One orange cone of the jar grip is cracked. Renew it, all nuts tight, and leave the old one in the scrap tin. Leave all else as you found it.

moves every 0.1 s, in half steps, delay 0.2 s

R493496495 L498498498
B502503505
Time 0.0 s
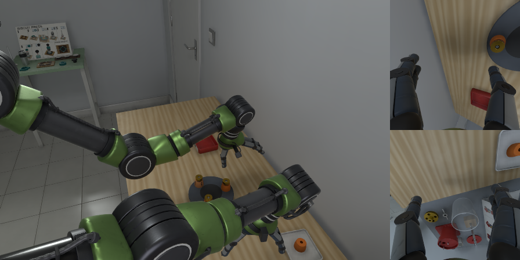C535 R532668348500600500599500512126t500425646i512574647m488574647e479587305 L537668439543588522411545493126t500575645i512426647m488426647e450625392

B507510518
L498498500 B513521534
B519531550
B523538561
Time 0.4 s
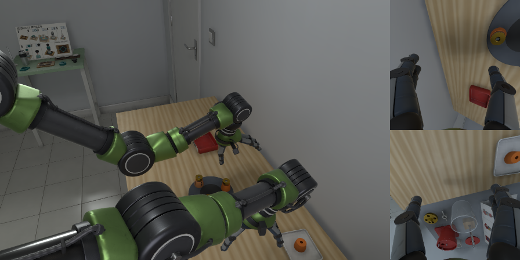C535 R531668355500600501599500515126t500425646i512574647m488574647e481586309 L533667445542588523411545491126t500575645i512426647m488426647e450625395

B525542568
B524542569
B523539565
B520533555
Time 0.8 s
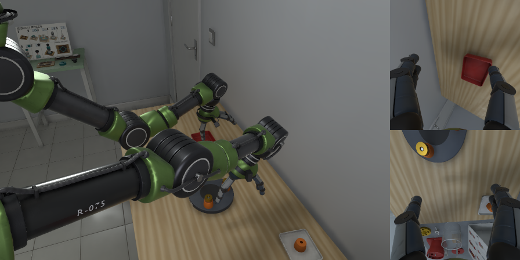C535 R528669401500600500594500533126t500425646i512574647m488574647e486586342 L514669491537588530414544474126t500575645i512426647m488426647e441625422

B515525542
B509515526
hold
hold
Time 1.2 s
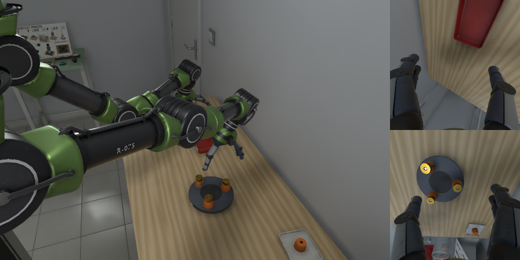C535 R518668437500600499589500546126t500425646i512574647m488574647e485586374 L490668522532588535419545462126t500575645i512426647m488426647e427625446

hold
hold
hold
R492498499
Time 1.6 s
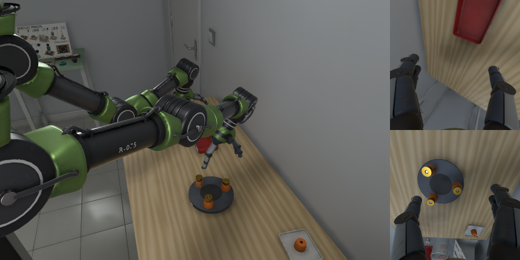C535 R518668436500600500588500547126t500425646i512574647m488574647e485586377 L489667522532588536419545462126t500575645i512426647m488426647e426625448

hold
hold
hold
hold
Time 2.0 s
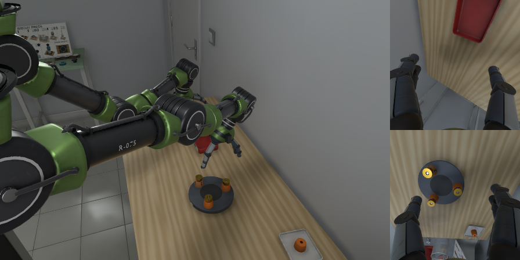C535 R517668438500600500588500547126t500425646i512574647m488574647e485586378 L489668523532588535419545461126t500575645i512426647m488426647e426625448

hold
hold
hold
R495488492e502490500 L500490498e504488504
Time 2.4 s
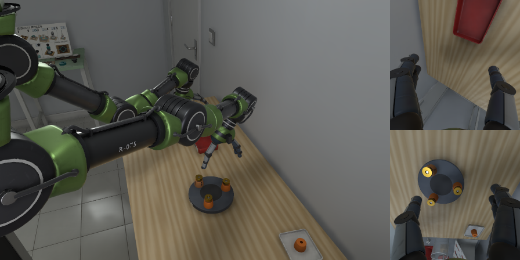C535 R518668437500600500588500547126t500425646i512574647m488574647e485586378 L489668523532588535419545461126t500575645i512426647m488426647e426625448

R497472492e502476500 L500474496e504472502
R497454490e502462500 L500454496e504456504
R495446490e500452498 L497446494e504446504
R493450491e500450500 L498450496e502446502
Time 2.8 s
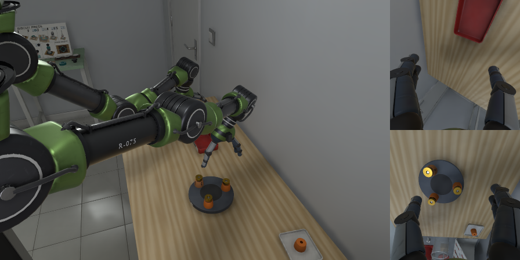C535 R518666437500600500588500547126t500425646i512574647m488574647e485584378 L489666523532588535419545461126t500575645i512426647m488426647e426624448

R493464491e500462500 L498466496e502460502
hold
hold
hold
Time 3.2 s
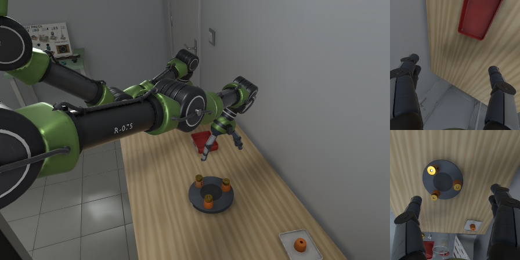C535 R517658437500600500588500547126t500425646i512574647m488574647e485576378 L489658523532588535419545461126t500575645i512426647m488426647e426616448

hold
hold
hold
R493498493500514500500t500508500i500492500m500492500e509450509
R491502495500524498500t500512500i500488500m500488500e513442511
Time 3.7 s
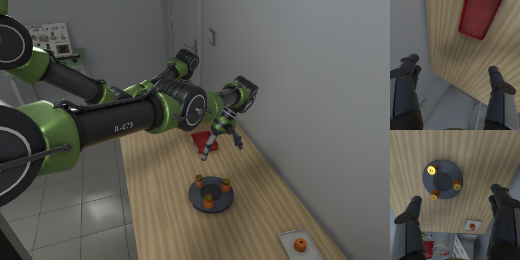C535 R518658437500600500588500547126t500425646i512574647m488574647e485576378 L489658523532588535419545461126t500575645i512426647m488426647e426615448

R493500495500524498500t500511500i500489500m500489500e511454509
Rt500510499i500490499m500490499
Rt500511500i500489500m500489500
Rt500511500i500489500m500489500
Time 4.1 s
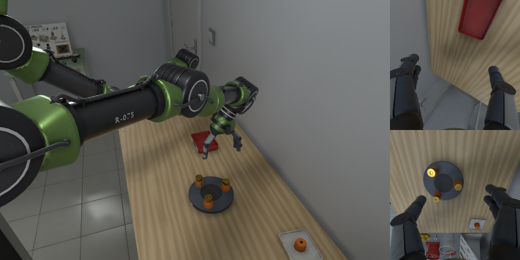C535 R517659437500600499593500538110t500436646i512563647m488563647e486567379 L489658523532588535419545461126t500575645i512426647m488426647e426615448

Rt500512500i500488500m500488500
Rt500511500i500489500m500489500
Rt500511500i500489500m500489500
Rt500511500i500488500m500488500
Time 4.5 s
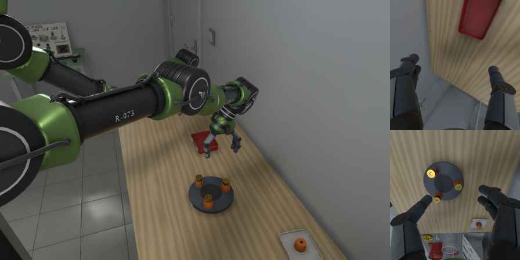C535 R517659437501600499593500536085t500448646i512550647m488550647e487567379 L489658523532588535419545461126t500575645i512426647m488426647e426615448

Rt500511500i500488500m500488500
Rt500512500i500488500m500488500
Rt500509498i500493499m500493499
Rt500502500i500498500m500498500
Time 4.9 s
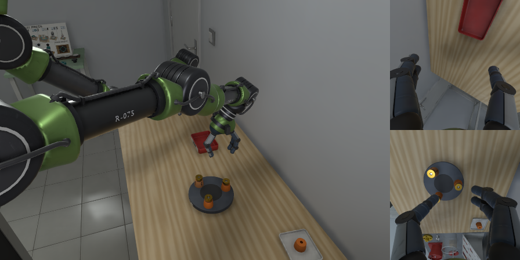C535 R517659437501600499593500536058t500462646i512537647m488537647e487567379 L489658523532588535419545461126t500575645i512426647m488426647e426615448

Rt500509498i500493499m500493499
R495498492t500501500i500499500m500499500
R497500494500502498500t500510498i500492499m500492499
R501504494497508494500t500497501i500501500m500501500
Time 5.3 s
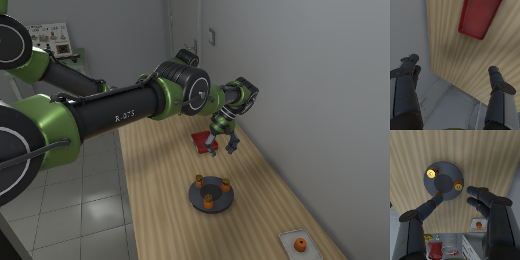C535 R517659437501600499593500536043t500470645i512530646m488530646e487567379 L489658523532588535419545461126t500575645i512426647m488426647e426615448

R508510495495514489500t500497501
R511516495494522483500
R516524496492530479500
R518526496491540473500
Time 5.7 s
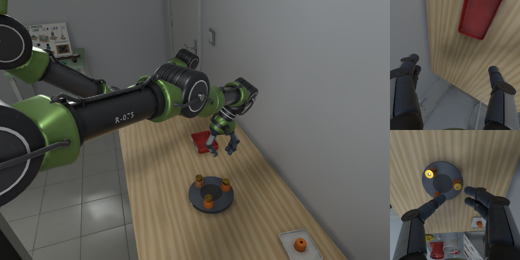C535 R518660437503600498595498532037t500473645i512526646m488526646e486569379 L489658523532588535419545461126t500575645i512426647m488426647e426615448

R517530494491548471500e477576488
R515528494490556467500e474568487
R511530491492562467500e470578481
R505530489494568466500e467574477
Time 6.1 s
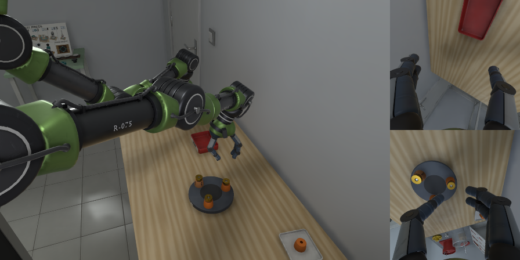C535 R522665438517598490598485512040t500471645i512528646m488528646e484577378 L489658523532588535419545461126t500575645i512426647m488426647e426615448

R494528487498574468500e465576478
R484526486501580470500e463574472
R474524485505584473500
R466524488510586477500
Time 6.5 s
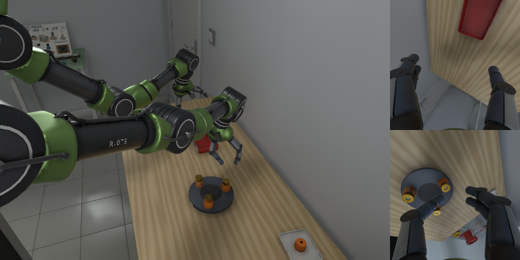C535 R524670437529593476590465474040t500471645i512528646m488528646e478591374 L489658523532588535419545461126t500575645i512426647m488426647e426615448

R457522489514586482500
R451520491519584486500
R445516494521580492500
R443514498524576495500
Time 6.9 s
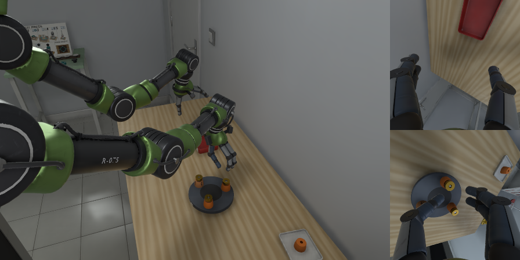C535 R519675435526590465560456433040t500471645i512528646m488528646e471605368 L489658523532588535419545461126t500575645i512426647m488426647e426615448

R442510500526572499500
R444506502527566503500
R448502504527558505500
R454500505523548508500
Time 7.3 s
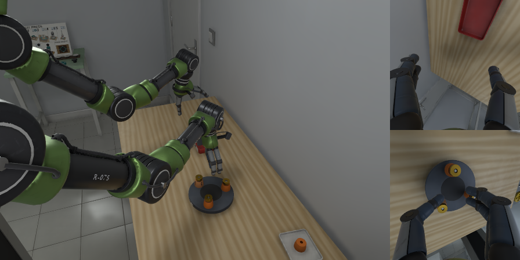C535 R509678435514594468520466408040t500471645i512528646m488528646e463616360 L489658523532588535419545461126t500575645i512426647m488426647e426615448

R460498506521540506500
R468496505517532506500
R476494503515524504500
R484496500508514503500
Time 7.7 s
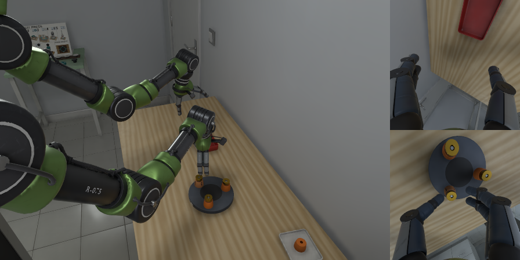C535 R501678436502598480490480403040t500471645i512528646m488528646e458623353 L489658523532588535419545461126t500575645i512426647m488426647e426615448

R492496499504508502500
hold
hold
hold
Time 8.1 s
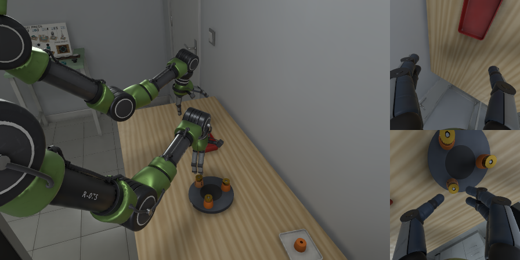C535 R497678437497599486479486403040t500471645i512528646m488528646e456625350 L489658523532588535419545461126t500575645i512426647m488426647e426615448

hold
hold
R497498494
hold
R497498494
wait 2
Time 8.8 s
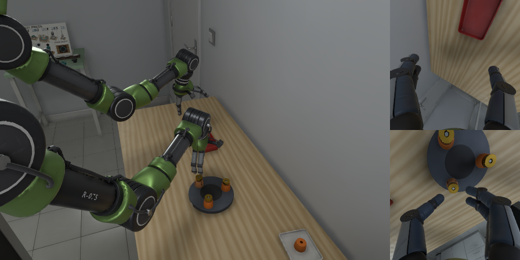C535 R497678437497599486479486403040t500471645i512528646m488528646e456625350 L489658523532588535419545461126t500575645i512426647m488426647e426615448

R497512494502498500500
R495526494504498500500
R495544492
R496550496
R498548496502500500500
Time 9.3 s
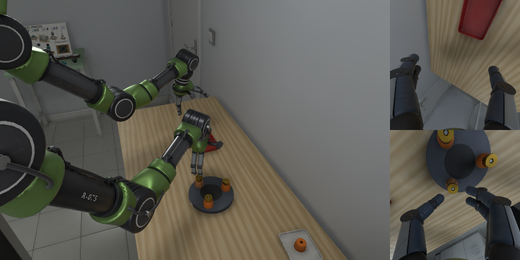C535 R497680437497599487480487403040t500471645i512528646m488528646e455626349 L489658523532588535419545461126t500575645i512426647m488426647e426615448

R498538498
R500526496
R500516496
hold
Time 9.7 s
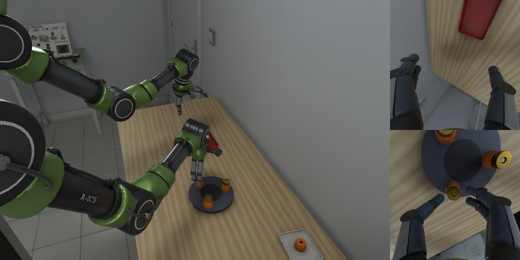C535 R496688436497599488480488403040t500471645i512528646m488528646e455626348 L489658523532588535419545461126t500575645i512426647m488426647e426615448

R498502498
hold
hold
hold
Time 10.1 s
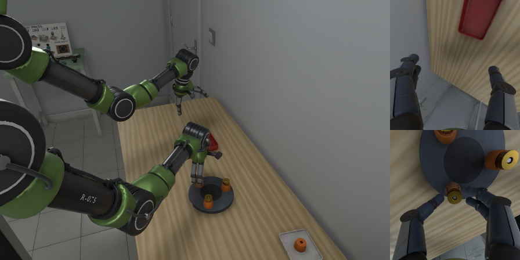C535 R496690436497599488480488403040t500471645i512528646m488528646e455626348 L489658523532588535419545461126t500575645i512426647m488426647e426615448

R500498498500498500500t500504500i500497500m500497500
R500500498500496500500t500512500i500489500m500489500
R500500498500494500500t500511497i500492498m500492498
R500498498500494500500t500502500i500499500m500499500
R500498498500494500500t500499501i500496501m500496501
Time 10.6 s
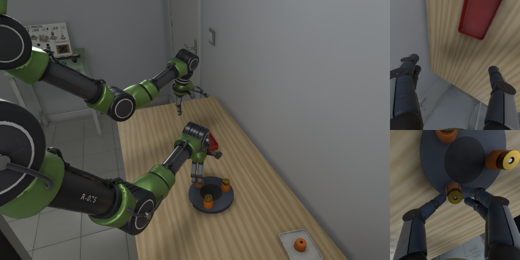C535 R496691437498599488481488403029t500477645i512523646m488523646e455626349 L489658523532588535419545461126t500575645i512426647m488426647e426615448

R500498496500494500500t500497501i500498501m500498501
R498498496502494500500
R498498498502488500500t500512496i500492497m500492497
R498498496500448500500t500530486i500479491m500479491
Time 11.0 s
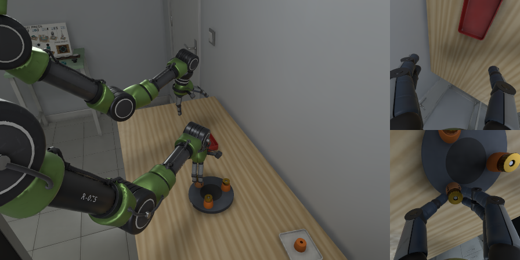C535 R496691437498599488485488402025t500477645i512519647m488519647e455626349 L489658523532588535419545461126t500575645i512426647m488426647e426615448

R498498496500402500500t500541474i500468483m500469484
R496498496500370500500t500536478i500472486m500474487
R495496494500358500500t500536477i500471485m500473486
R495496494500354502500t500534480i500472486m500474487
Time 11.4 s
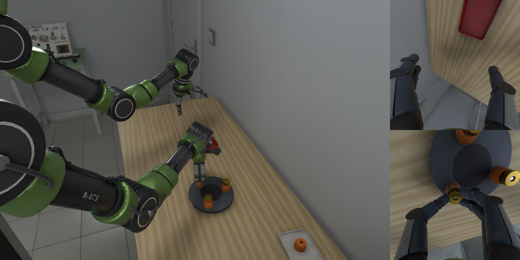C535 R496691437503599488521487403015t500483643i512516645m488514645e457625350 L489658523532588535419545461126t500575645i512426647m488426647e426615448

R497496492500352502500t500533481i500473487
R497496492500352502500t500532482m500475488
R499496492500354502500
R499496492500354500500
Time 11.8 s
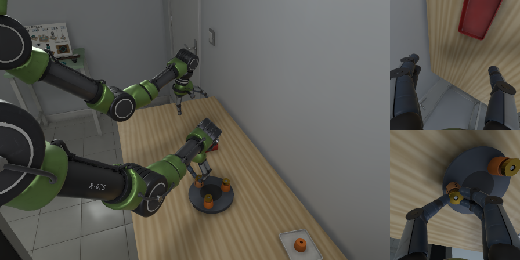C535 R496691436512599494588487454015t500483643i512516645m488514645e462620356 L489658523532588535419545461126t500575645i512426647m488426647e426615448

R499496492500354500500t500531483i500474488m500476489
R499496494500354498500
R501496494500354498500
R501496494498354498500
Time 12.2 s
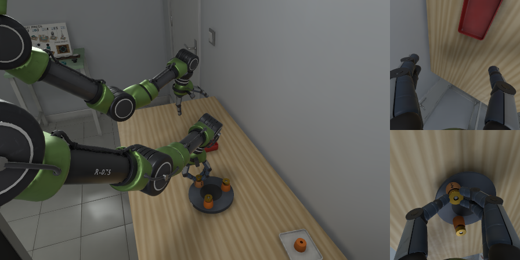C535 R496691436512599506592486538015t500483643i512516645m488515645e465612364 L489658523532588535419545461126t500575645i512426647m488426647e426615448

R501494494498352498500
R502496496498352498500t500530484i500475488
R502496496498352498500m500477489
R502496498498354498500t500529484
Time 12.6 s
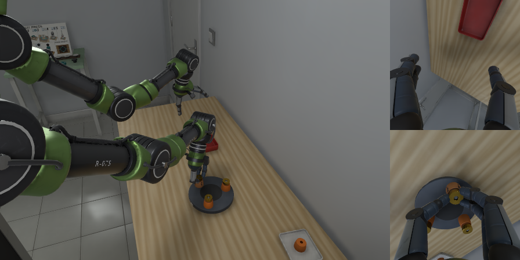C535 R496691436504599514529485595015t500483643i512516645m488515645e464607369 L489658523532588535419545461126t500575645i512426647m488426647e426615448

R502496498498354496500t500529485
R500496500498354496500
R500496500498352496500
R500496500500352496500
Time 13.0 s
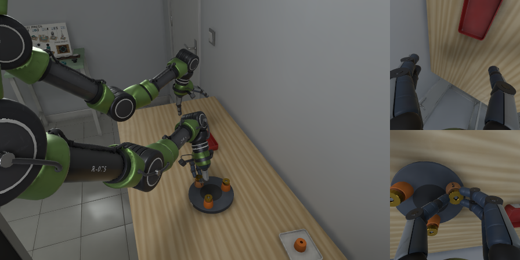C535 R497691436492599512446486583015t500483643i512516645m488515645e459612367 L489658523532588535419545461126t500575645i512426647m488426647e426615448

R498496500502352498500
R498496498502354498500
R498496498502354498500t500529485i500476489
R496496498502354498500
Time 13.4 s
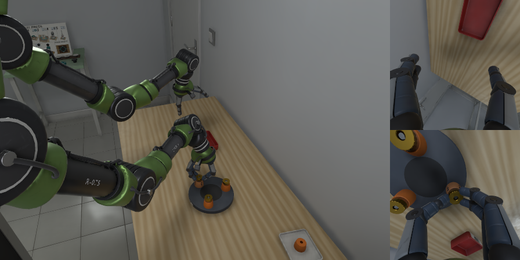C535 R497691436486599501402486511015t500483643i512515645m488515645e455620359 L489658523532588535419545461126t500575645i512426647m488426647e426615448

R496496498504362498500
R498496498504402498500t500528485i500477489m500478490
hold
hold
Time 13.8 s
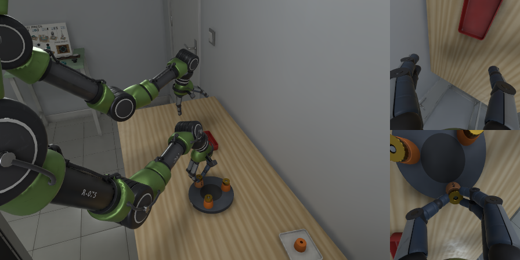C535 R497690437490599491427487433015t500483643i512515645m488514645e453625351 L489658523532588535419545461126t500575645i512426647m488426647e426615448

R500496496502496500500
Rt500528486i500478489m500479490
hold
Rt500521491i500483493m500484493
